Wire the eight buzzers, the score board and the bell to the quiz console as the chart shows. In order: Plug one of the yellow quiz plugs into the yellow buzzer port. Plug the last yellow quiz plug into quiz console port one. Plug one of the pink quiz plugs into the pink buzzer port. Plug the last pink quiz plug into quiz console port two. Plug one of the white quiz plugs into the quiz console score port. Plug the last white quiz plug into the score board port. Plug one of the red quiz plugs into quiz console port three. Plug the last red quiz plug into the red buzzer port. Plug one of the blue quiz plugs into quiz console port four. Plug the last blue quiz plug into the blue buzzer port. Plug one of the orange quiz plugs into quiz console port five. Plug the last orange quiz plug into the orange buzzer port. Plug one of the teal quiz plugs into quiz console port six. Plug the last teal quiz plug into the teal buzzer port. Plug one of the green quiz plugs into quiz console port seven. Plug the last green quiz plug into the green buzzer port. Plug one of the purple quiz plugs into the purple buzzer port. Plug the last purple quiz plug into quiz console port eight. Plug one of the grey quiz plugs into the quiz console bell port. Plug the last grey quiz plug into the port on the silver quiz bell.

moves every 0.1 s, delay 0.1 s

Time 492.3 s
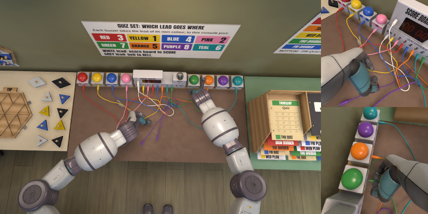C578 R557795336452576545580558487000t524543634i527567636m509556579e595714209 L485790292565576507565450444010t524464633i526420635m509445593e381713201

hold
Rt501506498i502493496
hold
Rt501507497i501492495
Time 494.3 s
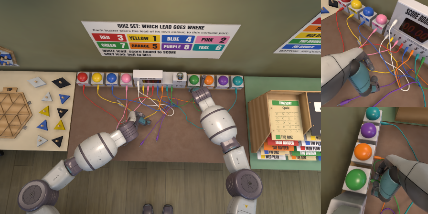C578 R557795339452576545580558487000t522544633i528568637m509556579e591714211 L485789292565576507565450444010t524464633i526420635m509445593e381713201

R500501504
R500502504
R499502504t506520490m500500499
R498501504
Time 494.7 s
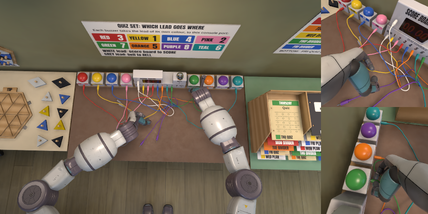C578 R557795339452575545580558488000t522544633i528568637m509556579e591714211 L485789292565576507565450444010t524464633i526420635m509445593e381713201

R498500504
R498500504
R498499504
R498498505
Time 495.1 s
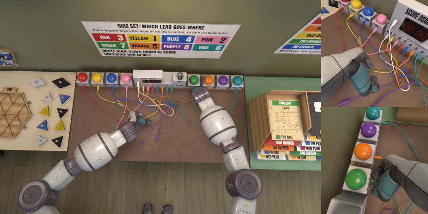C578 R557795339452576545580558487000t522544633i528568637m509556578e591714211 L485789292565576507565450444010t524464633i526420635m509445593e381713201

R499499506
R500499507
R499499508
R498499508
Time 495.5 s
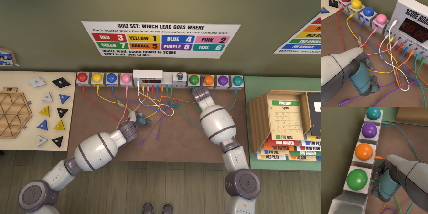C578 R557795340452576545580558487000t522544633i528568637m509556578e590714211 L485789292565576507565450444010t524464633i526420635m509445593e381713201

R498499508
R498499509t505520489i504479486
hold
hold
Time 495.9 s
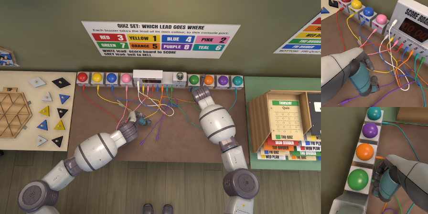C578 R557795341452576545580558487000t520545633i527569637m509556578e588714212 L485789292565576507565450444010t524464633i526420635m509445593e381713201

hold
R499500504e497495502
R499500502
R499500499
R499501497
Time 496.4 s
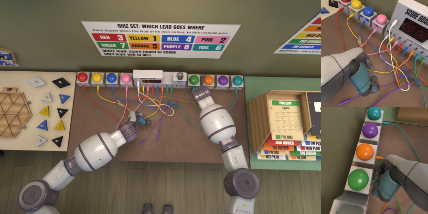C578 R557795340452575545580558487000t521545633i527568637m509556578e590713211 L485790293565576507565450444010t524464633i526420635m509445593e381713201

hold
Rt505518490i504480487
Rt505519490
Rt505520489i504479486
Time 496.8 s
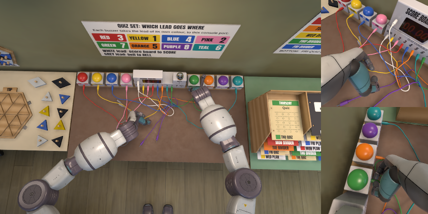C578 R557795340452575545580558487000t522544633i528568637m509556578e590713211 L485790293565576507565449444010t524464633i526420635m509445593e381713201

hold
Rt502511495i502489494
R500501500t499500500i499500500
Rt500499500
R499501500i500501500
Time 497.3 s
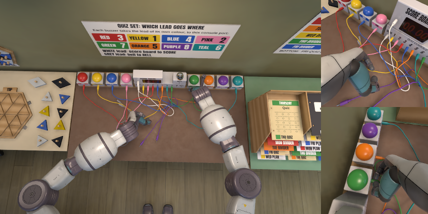C578 R557795340452575545580558487000t522543633i527569637m509556578e590713211 L485790292565576507565450444010t524464633i526420635m509445593e381713201

Rt500499500i500501500
Rt500499500i500502500
R501498498t500495500i499505500m500500501
R504493493t502491500i499511498m500499506
R506487488t502491501i499512498m500499507
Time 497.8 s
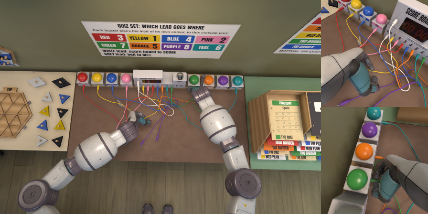C578 R557794339452576545580558487007t522538633i526575636m509555580e592713211 L485790293565576507565449444010t524464633i526420635m509445593e381713201

R504482482t502496500i500506499m500500507
R499480475500499499500t501501500i500501500m500500507
R495478469499498498500i500498500m500500507
R493481464499496495500t500502500m500499505e532485487
